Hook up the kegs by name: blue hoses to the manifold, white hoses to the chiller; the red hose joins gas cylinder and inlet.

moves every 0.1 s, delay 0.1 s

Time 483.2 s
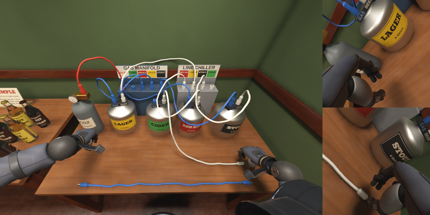C543 R607654318522597511486492599023t515528624i524566625m507565625r490540566l479539560e594617211 L417634328476597508500508400023t515472624i524434625m507434625r490460566l479461560e370571246

R506500499
hold
R500500500
hold
R499501501500501500500
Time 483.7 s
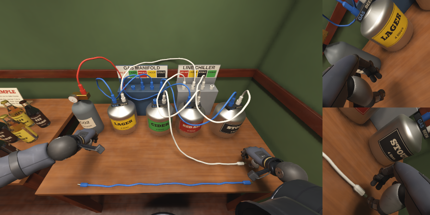C543 R611654317523597511486492599023t515528624i524566625m507565625r490540566l479539560e595615210 L417634328476597508500508400023t515472624i524434625m507434625r490460566l479461560e370571246

R497505503
R495511505500502500500
R494518506500504500500
R494522506500504500500
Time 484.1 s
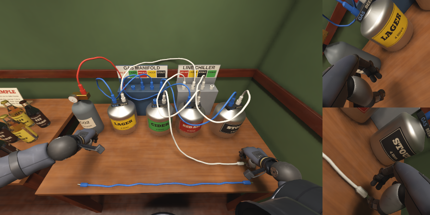C543 R609657319523597510489492599023t515528624i524566625m507565625r490540566l479539560e593617211 L417634328476597508500508400023t515472624i524434625m507434625r490460566l479461560e370571246

R496520504500503500500
R498515501
R499511500
R500509500
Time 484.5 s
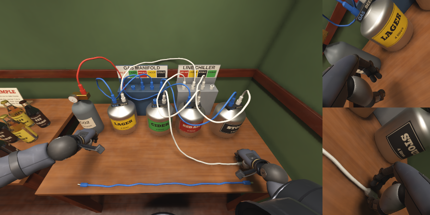C543 R608665320523597509492492599023t515528624i524566625m507565625r490540566l479539560e588621213 L417634328476597508500508400023t515472624i524434625m507434625r490460566l479461560e370571245

R500506500
R500504500
hold
hold
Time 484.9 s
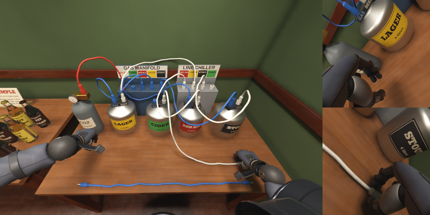C543 R608667320523597510492492599023t515528624i524566625m507565625r490540566l479539560e588622213 L417634328476597508500508400023t515472624i524434625m507434625r490460566l479461560e370571245

hold
Rt501499501i500499500m500499500
Rt500503500i500495500m500495500
Rt500504500
Rt500505500i500495500m500495500
Ri500495500m500495500
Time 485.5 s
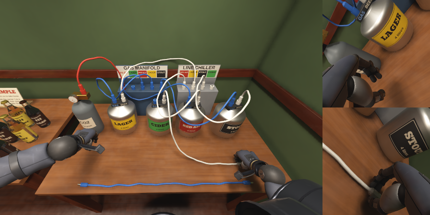C543 R608668320523597509492492599016t514530624i524562625m507561625r490540566l479539560e588622214 L417634328476597508500508400023t515472624i524434625m507434625r490460566l479461560e370571246

Rt501499500i500495500m499500500
Rt501506499i499498499m499498499r500500499
Rt502514496i498495498m499494497r500500497l500500498
Rt503521493i498492497m500491496l501500497
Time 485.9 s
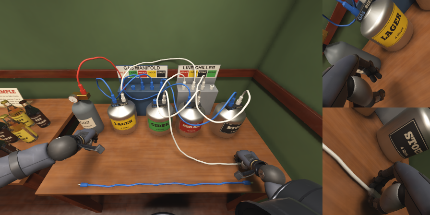C543 R608667320523597510492492599015t514530625i524559626m506560626r490540566l479539560e588622214 L417634328476597508500508400023t515472624i524434625m507434625r490460566l479461560e370571246

Rt503520493i498491497m500491496r500500497
Rt502513496i499493497m500494497r500500497l501501497
Rt501512496r500500497
Rr500500497l500500498
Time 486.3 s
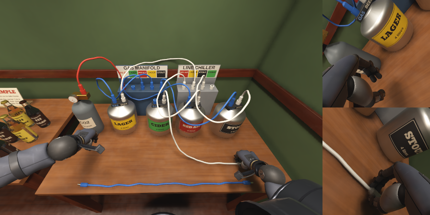C543 R608668320523597510492492599012t515533624i523560626m507559625r490540562l479539556e588622214 L417634328476597508500508400023t515472624i524434625m507434625r490460566l479461560e370571246

Rr500500497l500500498
Rl500500498
Rr500501498l500501498
R499496500t501514496m499493497r500501498l500501498
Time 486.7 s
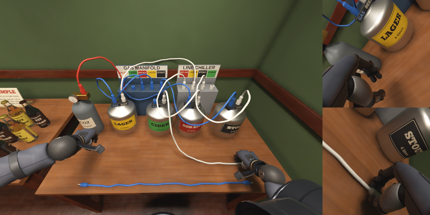C543 R608668320523597510492492599012t515532624i524560625m507559625r490540559l479540553e588622213 L417634328476597508500508400023t515472624i524434625m507434625r490460566l479461560e370571246

R497490500e496502500
R495479500t502515495r499501499l500501499e498501500
R491467500500501502500
R489460499500501506500
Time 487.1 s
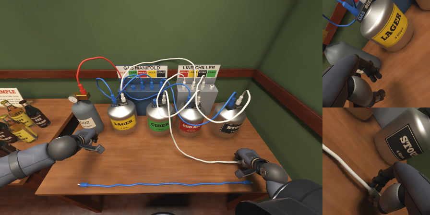C543 R606661320523597510492492599012t515532624i524560625m506559625r490541557l478541551e587622213 L417634328476597508500508400023t515472624i524434625m507434625r490460566l479461560e370571245

R490458500501502512500r500502499
R491458501502503515500t501517494i498491497m500492496
R491458502503503516500t501519494i498490497m500491496
R491458502503504516500t501514495i499492497m500493497
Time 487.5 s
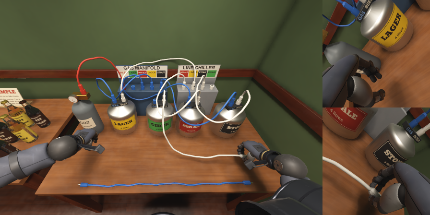C543 R601643320506599511498489599012t515533624i524560625m506559625r490543556l478542551e592620215 L417634328476597508500508400023t515472624i524434625m507434625r490460566l479461560e369571246

R491458503503505515500t501516495i499491497m500492497
R491459504503505515500i499492497
R491459506504505515500t502518494i498492497
R491459507504506514500t502520493i498490497m499490496
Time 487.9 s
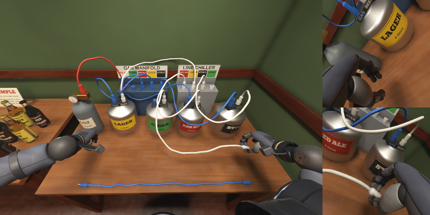C543 R596624322484597516508485599012t514532624i524559625m507559625r490543556l478542551e596620220 L417634328476597508500508400023t515472624i524434625m507434625r490460566l479461560e370571246

R491459508505507513500t502518494i498491497m499491496
R490460510505507513500t501514496i499493498m499493497
R490461512505507513500
R490463516505508513500
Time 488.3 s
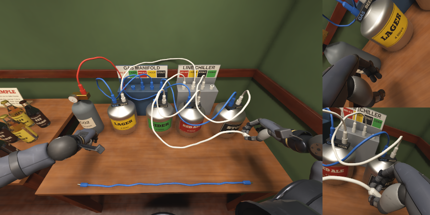C543 R591606326467591526521480596012t514532624i524559625m506559625r490543556l478542551e600621230 L417634328476597508500508400023t515472624i524434625m507434625r490460566l479461560e370571246

R490464519506509513500t502515495
R489466521506509512500
R489469524506510511500
R490472527506511511500
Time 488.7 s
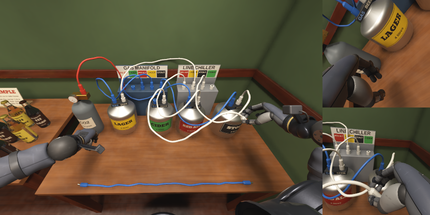C543 R586590335455581539538478590012t514532624i524559625m506559625r490543556l478542551e604621243 L417634328476597508500508400023t515472624i524434625m507434625r490460566l479461560e370571246

R492474530507511511500
R494478532507511510500
R495481534507512510500
R498484535507512510500
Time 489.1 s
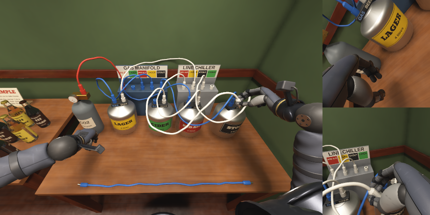C543 R583580347451570552554477581012t514532624i524559625m506559625r490543556l478542551e606619258 L417634328476597508500508400023t515472624i524434625m507434625r490460566l479461560e370571245

R500486536507512509500t502516495i498492497
R502490536506513509500t502518494i498491497m500491496
R503492536506513509500t502520493i498490496m500490496
R505495536507514508500t503521492m499490495
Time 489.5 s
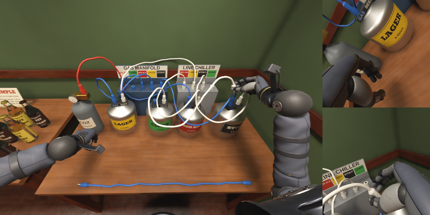C543 R583573366454556569573479565012t514533624i524559625m506559625r490543556l478542551e603619271 L417634328476597508500508400023t515472624i524434625m507434625r490460566l479461560e370571246

R506497536507514508500
R507500535506514508500
R508502535506514508500
R509505534506515508500
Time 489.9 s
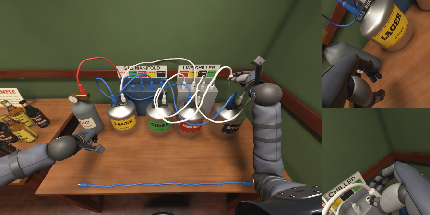C543 R586572382464544582587484547011t514533624i524559625m505559625r490543556l478542551e594620282 L417634328476597508500508400023t515472624i524434625m507434625r490460566l479461560e370571246

R509507533506515507500
R508510531506515507500
R508513530506515507500
R508517530506514506500e472501514
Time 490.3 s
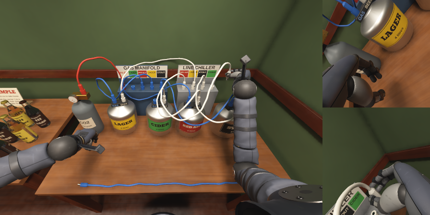C543 R590574395477534591595490528011t514533624i524559625m505559625r490543556l478542551e580622291 L417634328476597508500508400023t515472624i524434625m507434625r490460566l479461560e370571245

R509520530505512505500
R509523528503507504500
R509523525501503502500
R508518519
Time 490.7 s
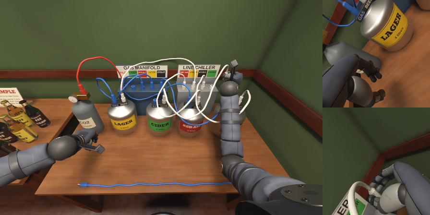C543 R594584410490526596599496512011t514533624i524559625m505559625r490543556l478542551e570621296 L417634328476597508500508400023t515472624i524434625m507434625r490460566l479461560e370571245

R505512512
R503506506t503517494i498491497m500491496
Rt502514496i498493498m500493497
hold
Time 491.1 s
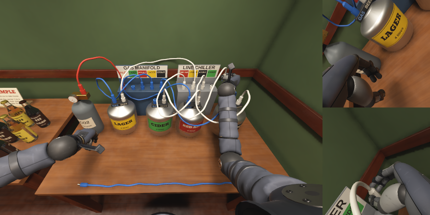C543 R596588415490526596599497511012t514533624i524559625m505559625r490543556l478542551e569620298 L417634328476597508500508400023t515472624i524434625m507434625r490460566l479461560e370571245

R500500499
hold
hold
hold
R494501502
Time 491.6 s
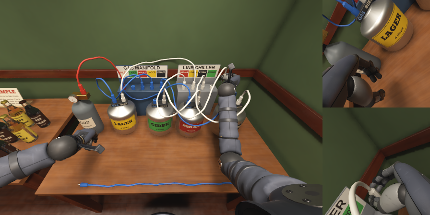C543 R596588415490526596599496511012t514532624i523559625m506559625r490543556l478542551e569620298 L417634328476597508500508400023t515472624i524434625m507434625r490460566l479461560e370571245

R489503504501500499500
R483507506
R479511506500500499500e489502500
R481515506500500499500
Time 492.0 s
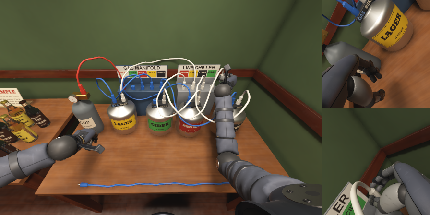C543 R593589416491525596599495511012t514532624i523559625m506559625r490543556l478542551e566621299 L417634328476597508500508400023t515472624i524434625m507434625r490460566l479461560e369571245

R485518505501500499500
R492515502
R496511500
R500507500
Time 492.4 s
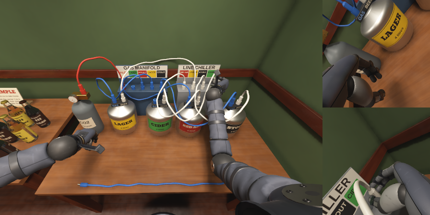C543 R585597419491525596599494511012t514532624i523559625m506559625r490543556l478542551e562622297 L417634328476597508500508400023t515472624i524434625m507434625r490460566l479461560e370571245

R500505500
R500505500
R500505500
R500503500
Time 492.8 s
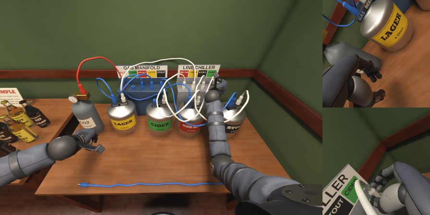C543 R585600419491525596599494511012t514532624i523559625m506559625r490543556l478542551e561623297 L417634328476597508500508400023t515472624i524434625m507434625r490460566l479461560e370571245

hold
hold
R500505500t503523491i498488495m500489495
R499509501t505534484i497482492m500484492r500500501
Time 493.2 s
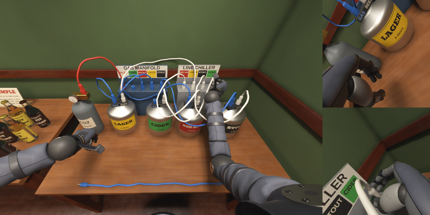C543 R585600419491524597599494511012t514532624i523560625m506559625r490543556l478542551e561623297 L417634328476597508500508400023t515472624i524434625m507434625r490460566l479461560e370571246

R499511501t505539479i497479490m499481489
R498512501t506542476i496476489m498478488r499500500
R499511502t505542476i493478489r500500499
Rt506544474i491478490m496476487
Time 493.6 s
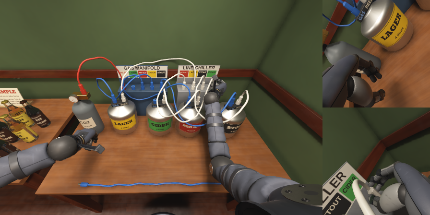C543 R584601419491523597599494511010t516534624i528558625m508560625r490543557l478542551e561624296 L417634328476597508500508400023t515472624i524434625m507434625r490460566l479461560e370572246

Rt507543475i494476489
hold
Rt507544473i494475488m497475486
R500506502498500501500t507545472i493474488
